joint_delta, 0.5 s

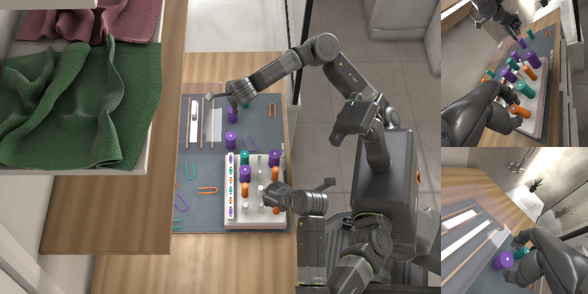R joints 150 19 -115 79 -85 106 -66, 611 -176 947, 1 -1 -100, 39 -92 1, 49, tips 15 15 124, 24 79 125, 6 79 125, -10 41 66, -22 39 60. L joints 144 66 -76 134 107 -79 39, 389 166 953, 6 -2 -100, -80 60 -6, 20, tips 14 -29 124, 24 -64 125, 6 -65 126, -10 -43 56, -22 -42 51. Torso joints 84. Base. Camera 345 879 2328, 16 -53 -83, -97 -24 -3

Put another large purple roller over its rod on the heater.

R494502498509497494509501t500501500i500499500m500500500l500500500 L508492508483512488495508t501504500i500496500m500495499r500503509l500503508 B500500500
